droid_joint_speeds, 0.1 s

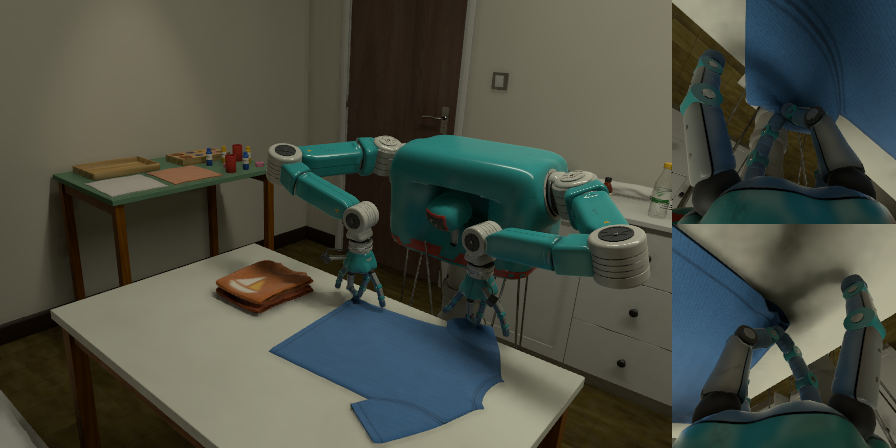R joints 84 46 -89 124 83 -74 -86, 329 -131 24, -5 0 -100, -100 -1 5, 0, tips 0 -9 122, 74 0 123, 0 -3 120, -74 0 123. L joints 77 52 -85 140 -101 80 105, 256 163 31, -8 0 -100, 100 1 -8, 0, tips 0 6 124, 75 0 122, 0 -7 123, -80 0 121. Torso joints 372. Base. Camera 1326 646 655, -71 -62 -33, -66 75 3

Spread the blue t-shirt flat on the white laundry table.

[0.01, -0.03, 0.00, 0.11, -0.03, -0.02, 0.15, 1.00, 0.000, -0.019, 0.029, -0.014, 0.000, 0.003, 0.000, 0.039, 0.043, 0.011, 0.000, 0.003, 0.16, -0.01, -0.18, 0.08, 0.07, -0.12, 0.12, 1.00, 0.000, 0.000, 0.000, 0.000, 0.000, 0.000, 0.000, 0.000, 0.000, 0.000, 0.000, 0.000, -0.004, 0.000, 0.000, 0.00]
